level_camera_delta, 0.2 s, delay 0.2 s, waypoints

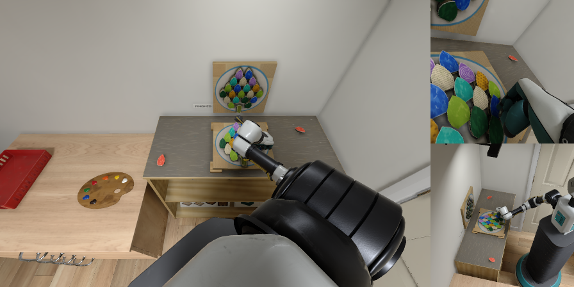R 216 692 513, 0 100 0, 87 0 50, 0, tips 21 44 80, 18 47 124, 6 43 75, -10 40 66, -22 38 60. Base. Head -40 52. Camera 746, 0 79 61, 100 0 0

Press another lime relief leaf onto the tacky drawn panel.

R520510536500500500500t501500500i499500500m500500500r500500500l500500500 B501500500 E500500
